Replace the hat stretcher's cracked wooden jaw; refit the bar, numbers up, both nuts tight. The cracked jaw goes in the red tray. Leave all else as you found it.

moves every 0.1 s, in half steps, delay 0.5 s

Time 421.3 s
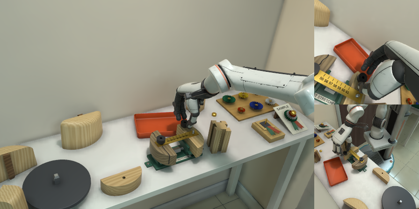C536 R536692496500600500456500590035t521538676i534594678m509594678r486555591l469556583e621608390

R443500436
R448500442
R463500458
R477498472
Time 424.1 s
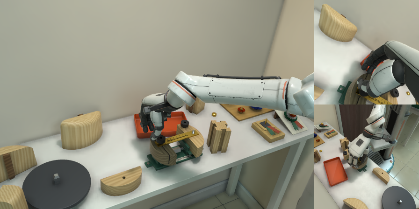C536 R507694474500600500456500590031t532545675i534597678m509597678r486557594l470556585e615609395

R470500532t493514499
R458500511t500516499
R457500486t506514499
R468500464t512508500
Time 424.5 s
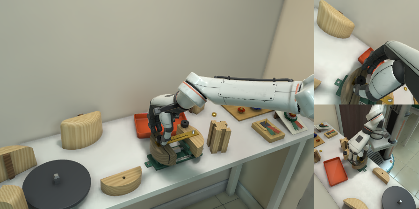C536 R514694476500600500456500590053t527523678i534597678m509597678r486557594l470556585e617608394

R491500451t512500501
R517500451t509493502
R541500459t504488503
R550502470t498484503
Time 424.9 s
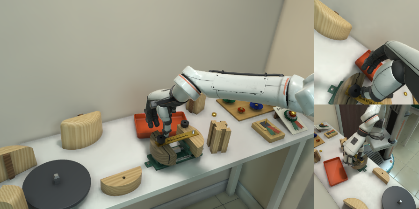C536 R508694482501600499455501589038t510537676i534597678m509597678r486557594l470556585e611609398

R513500484t493485503
R472500500t492491501
R486500511t496499500
R531498519t498503499
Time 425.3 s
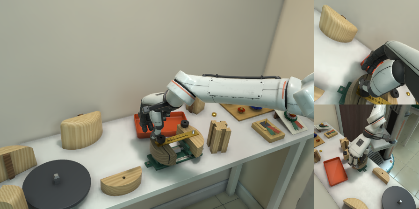C536 R506694473500600500455500590028t528548674i534597678m509597678r486557594l470556585e615609394

R556496524
R554496523t496506499
R519498495t497507499
R483498463
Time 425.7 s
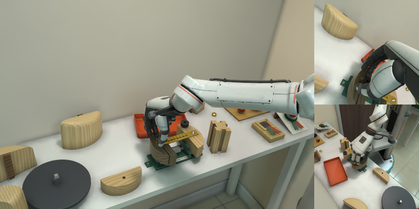C536 R507694471500600500456500590044t523532678i534597678m509597678r486557594l470556585e615609394

R451498468t501500500
R445498493
R484500513
R532500520
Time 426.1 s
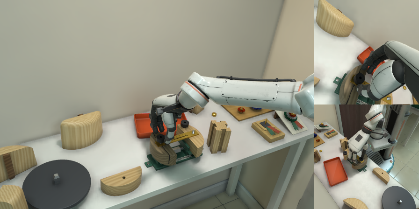C536 R516694475500600500456500590041t521535677i534597678m509597678r486557594l470556585e620608391

R555496527t499500500
R554498526
R519500495t498506499
R483500463
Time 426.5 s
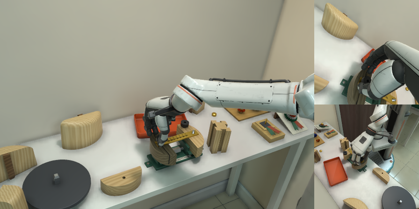C536 R507694471501600500456500590039t522536677i534597678m509597678r486557594l470556585e615609394

R451498468t500501500
R447498494
R483500514t500499500
R530498522
